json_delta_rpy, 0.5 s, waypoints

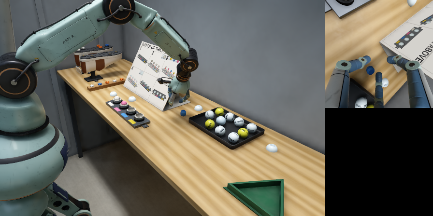R 573 153 85, -4 44 -90, 73 62 27, 45, tips 0 -30 147, 26 15 146, -27 16 147. Base. Camera 147 -823 585, 31 83 -46, 94 -35 0

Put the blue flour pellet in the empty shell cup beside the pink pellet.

{"arm": {"position": {"x": 43.0, "y": -17.4, "z": -11.5}, "rotation": {"roll": -3.0, "pitch": 3.0, "yaw": 7.4}, "grip": 0.31, "thumb": {"thumb_x": 0.0, "thumb_y": -0.1, "thumb_z": 0.0}, "index": {"index_x": -0.8, "index_y": -0.7, "index_z": 0.3}, "middle": {"middle_x": 0.2, "middle_y": -0.2, "middle_z": -0.1}}, "base": {"forward": 0.0, "left": 0.1, "turn_left": 0.0}}
